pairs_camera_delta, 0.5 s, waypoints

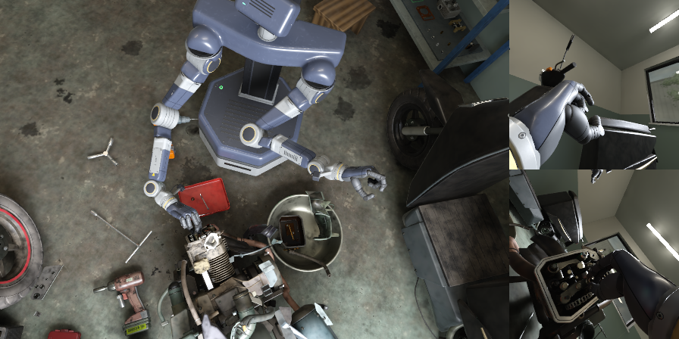R -229 242 1283, 34 93 13, 77 -20 -60, 0, tips 13 39 124, 24 58 126, 6 51 123, -10 41 56, -22 42 51. L 399 82 1060, 57 77 -28, -50 59 63, 12, tips 18 -28 106, 17 -66 108, 6 -43 74, -10 -40 66, -22 -39 60. Base. Camera 1641, 11 -37 -92

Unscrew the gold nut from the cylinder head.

R: position x=+1 y=+1 z=+0 rotation rx=-19.1 ry=-54.3 rz=-8.1 grip=-1 thumb thumb_x=+5 thumb_y=+16 thumb_z=-6 index index_x=-3 index_y=-14 index_z=-5 middle middle_x=+0 middle_y=+0 middle_z=+0 ring ring_x=+0 ring_y=+2 ring_z=-1 little little_x=+1 little_y=-1 little_z=+1 | L: position x=+0 y=+0 z=+0 grip=+1 thumb thumb_x=+0 thumb_y=+0 thumb_z=+0 index index_x=+0 index_y=+0 index_z=+0 middle middle_x=+0 middle_y=-1 middle_z=-1 ring ring_x=+0 ring_y=+0 ring_z=+0 little little_x=+0 little_y=+0 little_z=+0 | base forward=+0 left=+0 turn_left=+0.0
